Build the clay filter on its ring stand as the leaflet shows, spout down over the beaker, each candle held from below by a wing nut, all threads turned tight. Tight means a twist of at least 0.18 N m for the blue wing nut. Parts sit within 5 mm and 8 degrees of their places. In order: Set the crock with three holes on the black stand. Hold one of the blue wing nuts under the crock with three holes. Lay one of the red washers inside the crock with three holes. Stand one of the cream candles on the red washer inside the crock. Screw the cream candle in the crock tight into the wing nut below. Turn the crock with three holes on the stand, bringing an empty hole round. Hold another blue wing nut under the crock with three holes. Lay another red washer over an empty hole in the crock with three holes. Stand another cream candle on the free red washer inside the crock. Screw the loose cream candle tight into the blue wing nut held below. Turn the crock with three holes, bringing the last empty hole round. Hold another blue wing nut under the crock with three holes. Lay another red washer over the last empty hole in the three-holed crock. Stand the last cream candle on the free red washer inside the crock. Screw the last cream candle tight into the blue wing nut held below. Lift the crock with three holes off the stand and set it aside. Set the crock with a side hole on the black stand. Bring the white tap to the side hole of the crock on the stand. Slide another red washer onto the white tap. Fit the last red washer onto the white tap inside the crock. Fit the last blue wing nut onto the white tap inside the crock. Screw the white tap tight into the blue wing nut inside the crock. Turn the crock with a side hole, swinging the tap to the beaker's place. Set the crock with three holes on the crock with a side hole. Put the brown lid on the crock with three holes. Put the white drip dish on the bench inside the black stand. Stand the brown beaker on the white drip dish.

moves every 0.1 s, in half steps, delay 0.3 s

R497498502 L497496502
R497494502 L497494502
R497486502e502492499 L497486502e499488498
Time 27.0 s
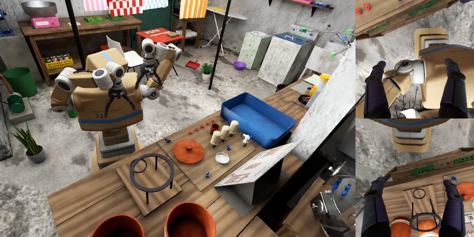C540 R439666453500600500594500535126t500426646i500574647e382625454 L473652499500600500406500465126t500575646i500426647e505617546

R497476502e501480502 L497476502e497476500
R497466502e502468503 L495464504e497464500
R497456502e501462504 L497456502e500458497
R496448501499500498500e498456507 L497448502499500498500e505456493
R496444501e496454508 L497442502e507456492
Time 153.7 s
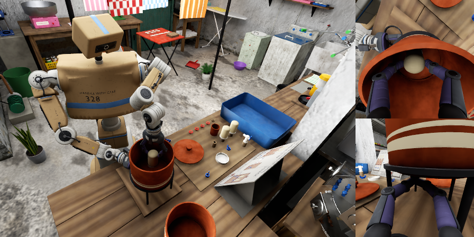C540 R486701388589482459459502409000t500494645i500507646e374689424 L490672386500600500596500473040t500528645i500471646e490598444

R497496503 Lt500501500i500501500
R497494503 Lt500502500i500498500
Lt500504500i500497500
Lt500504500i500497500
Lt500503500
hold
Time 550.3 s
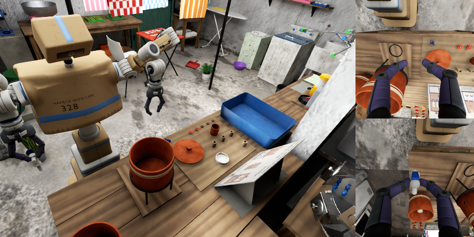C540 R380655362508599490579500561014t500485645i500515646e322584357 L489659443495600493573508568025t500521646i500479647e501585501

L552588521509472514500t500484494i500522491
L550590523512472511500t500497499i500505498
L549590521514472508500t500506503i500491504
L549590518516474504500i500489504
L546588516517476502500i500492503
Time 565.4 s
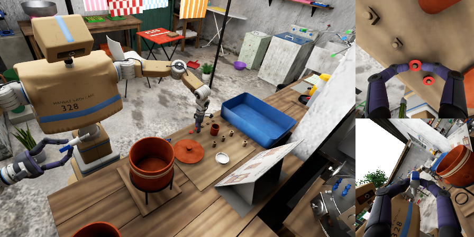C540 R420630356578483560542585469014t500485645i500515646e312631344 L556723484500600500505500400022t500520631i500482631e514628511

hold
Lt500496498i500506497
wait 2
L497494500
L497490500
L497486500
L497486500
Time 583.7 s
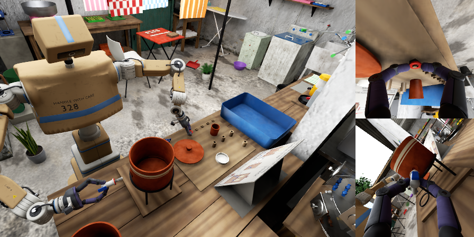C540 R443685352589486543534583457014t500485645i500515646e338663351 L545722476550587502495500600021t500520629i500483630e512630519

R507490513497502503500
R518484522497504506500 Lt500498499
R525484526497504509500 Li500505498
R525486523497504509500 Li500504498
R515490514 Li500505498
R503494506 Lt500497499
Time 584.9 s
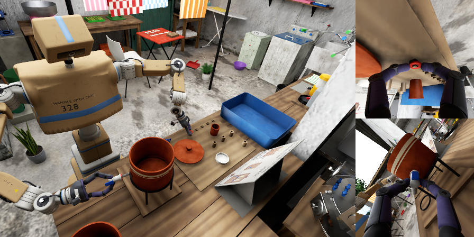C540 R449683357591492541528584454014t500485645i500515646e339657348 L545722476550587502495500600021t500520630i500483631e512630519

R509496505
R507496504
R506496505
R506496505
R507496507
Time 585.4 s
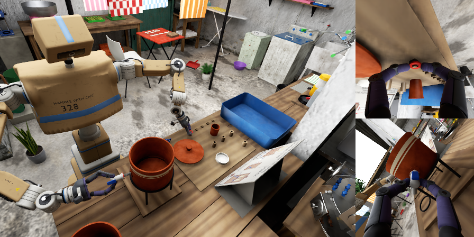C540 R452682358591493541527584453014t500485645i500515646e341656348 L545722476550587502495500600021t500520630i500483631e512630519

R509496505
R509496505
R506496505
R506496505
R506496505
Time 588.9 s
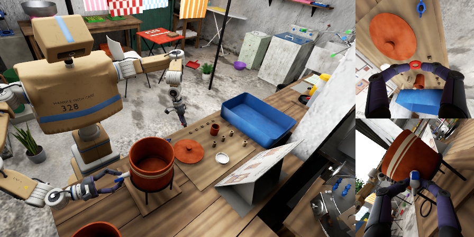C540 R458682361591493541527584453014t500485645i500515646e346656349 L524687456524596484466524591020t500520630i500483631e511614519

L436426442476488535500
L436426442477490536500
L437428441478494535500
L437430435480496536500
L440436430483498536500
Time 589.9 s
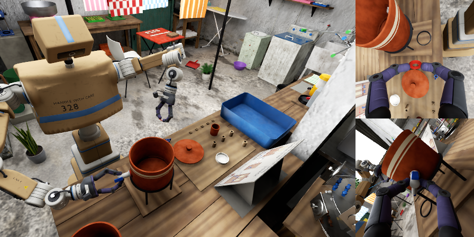C540 R458682361591493541527584453014t500485645i500515646e346656349 L495656423474585455441523577020t500520630i500483631e510603510

L469488393496514524500
L467490392499516521500
L467490392502518518500
L469492391505518515500
L467494395505516513500e411504347
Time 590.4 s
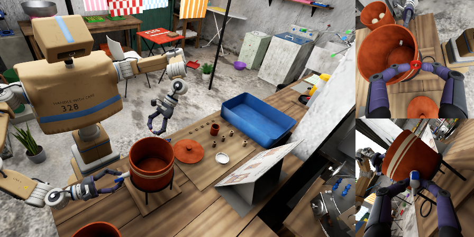C540 R458682360591493541527584453014t500485645i500515646e346656349 L486652396449575458446510584020t500520630i500483631e507601482

L469506410502510507500
L476526436500504500500
L485556464500502500500
L493580487500502500500
L497592500500502500500i500505497
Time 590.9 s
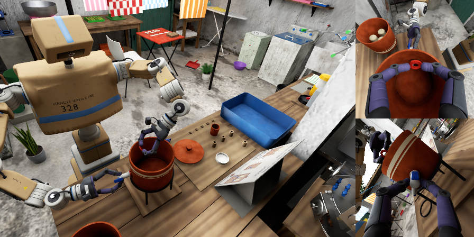C540 R457682360591493541527584453014t500485645i500515646e346656349 L478653371438572468456501590020t500520630i500483631e488604449

R500496503 L497588503501502499500t500498499i500504498
L496584504501502499500
L496568504
L499538504
L499510504
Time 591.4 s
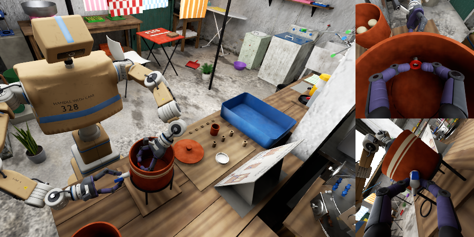C540 R458682360591493541527584453014t500485645i500515646e346656349 L477678369437572472459500591021t500520630i500483631e488617444

hold
hold
hold
hold
L497496509
L497496511
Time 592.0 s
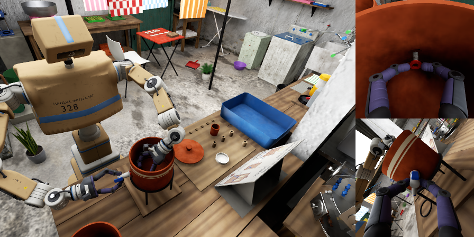C540 R458682360591493541527584453014t500485645i500515646e346656349 L477681369437572471458500591021t500520630i500483631e488620444

L497496511
hold
hold
hold
L497498506
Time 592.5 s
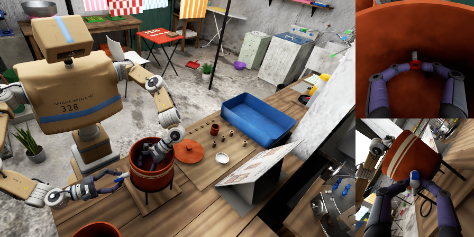C540 R458682360591493541527584453014t500485645i500515646e346656349 L477681370437572471458500591021t500520630i500483631e489620445

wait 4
L496500502
L493502499500500503500
L490500499
L490498502499500501500
L490496502
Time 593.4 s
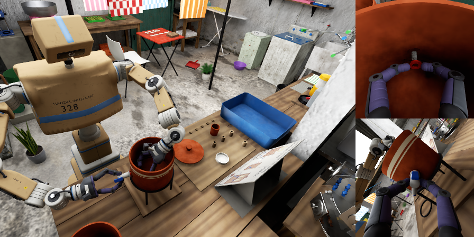C540 R458682360591493541527584453014t500485645i500515646e346656349 L477681369437572471458500591021t500520630i500483631e488621444

L492498503499500501500
L490498502
L489498500497500503500
L486498500
L483498500499500504500
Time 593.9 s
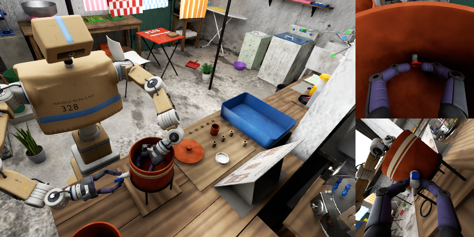C540 R457682360591493541527584453014t500485645i500515646e345656349 L475681368436571471459500591021t500521630i500483630e488621444

Li500503499
Li500503499
Lt500498500i500502500
hold
Lt500497499i500503499
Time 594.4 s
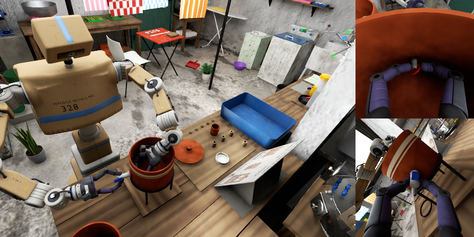C540 R458682360591493541527584453014t500485645i500515646e346656349 L473681368434569470459500591016t500519630i500486629e488622444

Lt500497499i500503499
Lt500497499i500504499
Lt500496501i500503502
Lt500496501
Lt500501501i500499501
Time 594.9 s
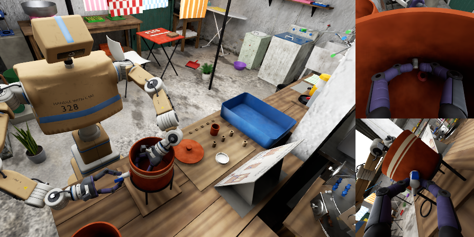C540 R458682360591493541527584453014t500485645i500515646e346656349 L473682368434569470459500591009t500515629i500489629e488622444

Lt500499499i500503498
Lt500499498i500504497
Li500503498
Lt500499500i500501500
Lt500501501i500498501
Lt500504501i500496501
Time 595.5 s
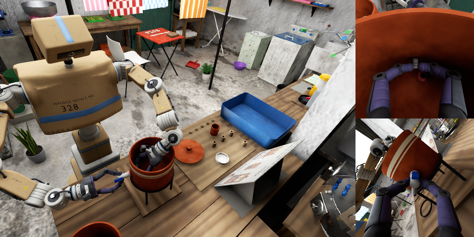C540 R458682360591493541527584453014t500485645i500515646e346656349 L473681368434569470459500591008t500514630i500490630e488622444

Lt500506501i500494501
Lt500510500i500488500
Lt500506500i500490500
hold
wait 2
L497496506
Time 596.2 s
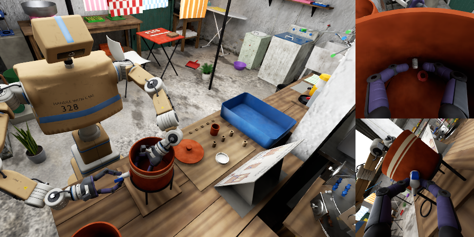C540 R458682360591493541527584453014t500485645i500515646e346656349 L473682368434569470459500591029t500524630i500478631e488622444

L502486507
L506472508
L507448510500500497500
L509428511501500496500t500501500i500498500
R502496504 L506410511
R506496505 L503400508501500499500
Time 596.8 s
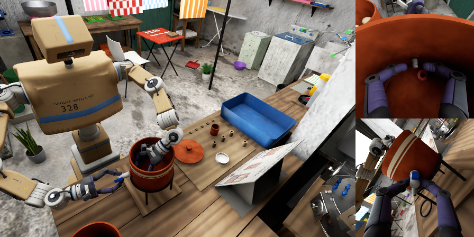C540 R458682360591493541527584453014t500485645i500515646e346656349 L474678368434569470458500591030t500524630i500477631e488619444

R507496507 L502402507t500501500
R510496510 L499412507499502499500
R513496510 L497432509486520492500
R514496511 L499448510471540484500
L500454508458554477500
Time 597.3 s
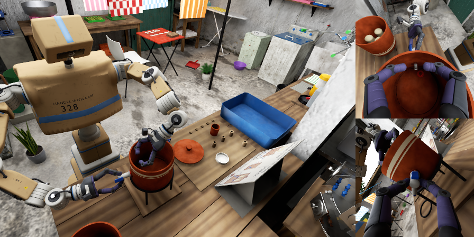C540 R458681360591493541527584453014t500485645i500515646e346656349 L476652369436571471459500591033t500525630i500475631e484606444

Ri500463478 L499454507453562474500
L499454510448568473500
L497456511448570473500
L496458516450570475500
L496466518451570476500
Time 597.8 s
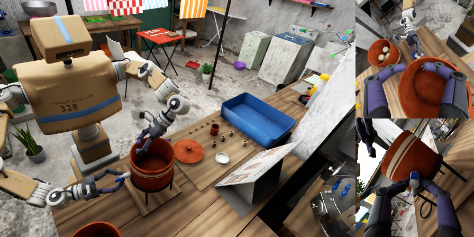C540 R459681360591493541527584453014t500484645i500515645e347656349 L476640369438575475508538592033t500525630i500475631e481602444

L496488521451572476500
L495514523453570477500
L495528520453570480500
L496536516453572480500
L499538510456572480500e501540482
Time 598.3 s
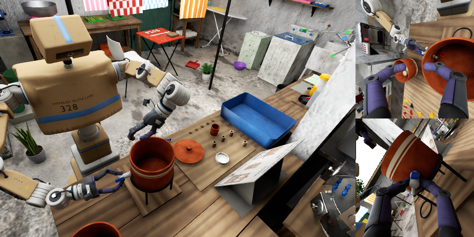C540 R459682360591493541527584453014t500484645i500515645e347656349 L476634372441578480562560550033t500525630i500475631e483601446

L500538508456574480500e498550476
L497538509456576480500
L497538509457576481500
L497540509457576484500
L499540507459576486500
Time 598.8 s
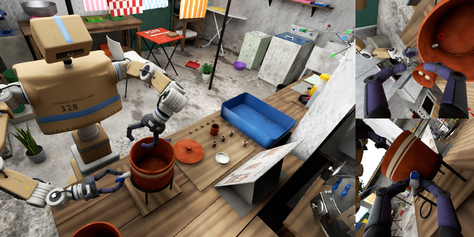C540 R459682360591493541527584453014t500484645i500515645e347656349 L475645374445582485581548467033t500525630i500475631e484607444

L497542506460576484500
L496544507460576484500
L497542509463568487500e496520496
L499538507470558491500e497516494
L500544508483534495500e497526494
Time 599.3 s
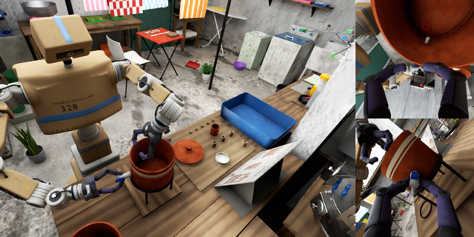C540 R459682360591493541527584453014t500484645i500515645e347656349 L475656374449585491541515410033t500525630i500475631e481618439

L499556507
L499562507499502499500e494548495
L499562507e487558493
L499562507e483562492
L499558507e480560492
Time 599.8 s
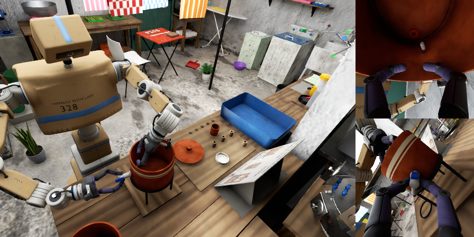C540 R459682360591493541527584453014t500484645i500515645e347656349 L475668374450587493514500401033t500525630i500475631e481626438

L499538507e483542495
Le491516497
hold
hold
hold
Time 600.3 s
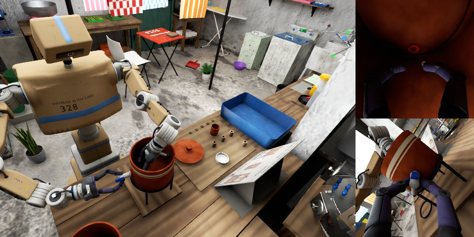C540 R459682360591493541527584453014t500484645i500515645e347656349 L476681374451587493514500401032t500524629i500475631e477637437

Lt500502502
hold
Rt500527485i500464479 Lt500502503
Lt500503503
hold
R507496510 L495500509t500503503
R503496508 L496496507
R500496506 L496494507t500503503e504488501
R496496504 L495492506e504488504
R493496502 Le501492501
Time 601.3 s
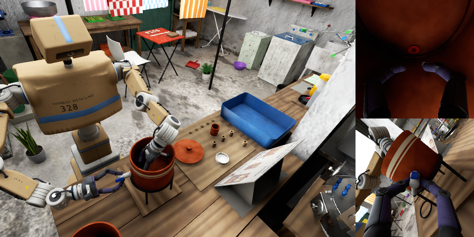C540 R459682361591494541527584453014t500484645i500515645e347656349 L476681374451587493514500401033t500525630i500475631e477637437

R489496500
R487496499
R487498499
R490498499 Lt500499499
R490498499 L497496509t500498498
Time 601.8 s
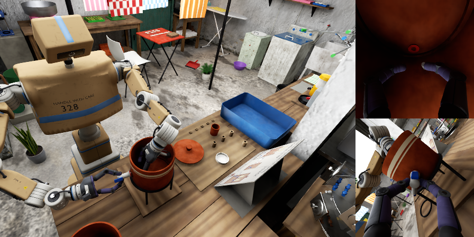C540 R457681360591493541527584453014t500485645i500515646e345656349 L475680374451587493514500401035t500527632i500475631e478636437

hold
hold
hold
hold
hold
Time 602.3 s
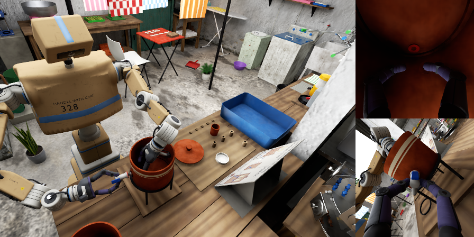C540 R455682359591493541527584453014t500485645i500515646e344656349 L475680374451587493514500401033t500525630i500475631e478636437

hold
R500496506 L497498509
hold
R502496504
L496496507
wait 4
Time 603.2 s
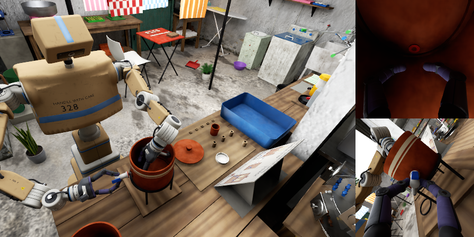C540 R456682359591493541527584453014t500485645i500515646e344656349 L475680374451587493514500401033t500525630i500475631e478636437

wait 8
R499496504e503504500 Le504500501
Re504508498
hold
hold
Re503504500 Le503504500
hold
Re501506499 Le503506500
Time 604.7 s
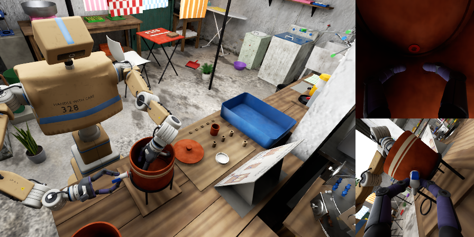C540 R455682360591493541527584453014t500485645i500515646e343656348 L475680374451587493514500401033t500525630i500475631e478637437

hold
Re501508499 Le503504500
hold
Re501508499 Le503506500
hold
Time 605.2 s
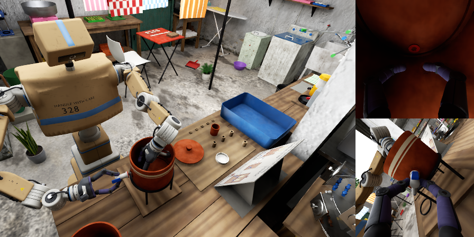C540 R455682360591493541527584453014t500485645i500515646e343657347 L475680374451587493514500401033t500525630i500475631e478638436

Re501508499 Le501506499
hold
Re503508497 Le503506500
hold
hold
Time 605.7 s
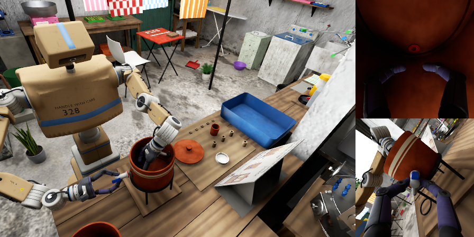C540 R455682360591493541527584453014t500485645i500515646e342658346 L475680374451587493514500401033t500525630i500475631e478639436

Re501506499 Le500504500
hold
Re501510499 Le501508499
hold
Re503508497 Le503506500
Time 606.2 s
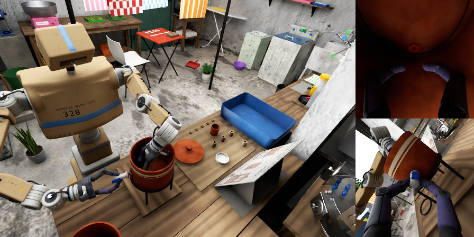C540 R455682360591493541527584453014t500485645i500515646e341659345 L475680374451587493514500401033t500525630i500475631e478640436

hold
hold
Re501506499 Le501504501
hold
hold
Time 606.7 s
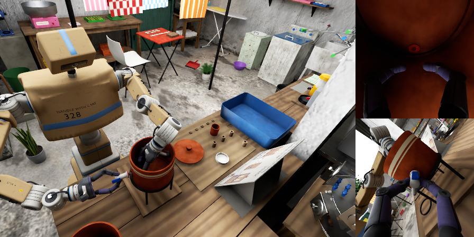C540 R455682360591493541527584453014t500485645i500515646e341659344 L475680374451587493514500401033t500525630i500475631e479641436

Re503506500 Le500504500
hold
hold
Re503506500 Le501502501
hold
